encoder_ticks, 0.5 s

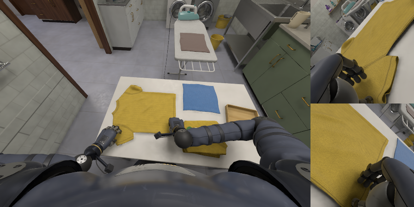R joints 44 39 -100 132 -1 -93 98, 335 -97 16, 3 0 -100, 100 -1 3, 30, tips 15 24 124, 21 70 125, 4 69 125, -13 70 122, -28 71 110. L joints 31 76 -107 137 -49 -56 98, 284 222 23, 31 -3 -95, -87 39 -30, 35, tips 15 -22 124, 21 -72 125, 4 -72 125, -13 -72 122, -28 -74 109. Torso joints 734. Base. Head 0 57. Camera 119 0 631, 54 0 -84, 0 -100 0
2554,2496,906,3552,2042,994,3166,30,15,24,124,21,70,125,4,69,125,-13,70,122,-28,71,110,2397,2916,829,3610,1490,1407,3165,35,15,-22,124,21,-72,125,4,-72,125,-13,-72,122,-28,-74,109,734,0,0,2048,2048,2699

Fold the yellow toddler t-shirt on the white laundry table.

2553,2496,904,3547,2039,997,3167,33,14,22,124,21,70,125,3,70,125,-13,70,122,-28,72,110,2453,2943,845,3623,1661,1496,3072,39,15,-18,125,21,-72,125,4,-72,125,-13,-73,122,-28,-75,109,733,0,0,2048,2047,2699
